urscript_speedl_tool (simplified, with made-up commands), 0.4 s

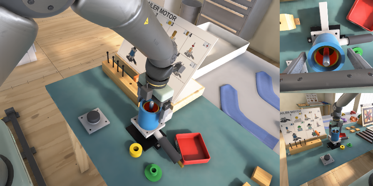R 84 505 431, 0 100 0, 62 0 -78, 100. Camera 1474, 7 71 70, 100 -9 0

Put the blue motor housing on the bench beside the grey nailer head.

speedl(in_tool([0.000, 0.001, 0.004, 0.00, 0.00, 0.00]), a=5)
rq_move(116)
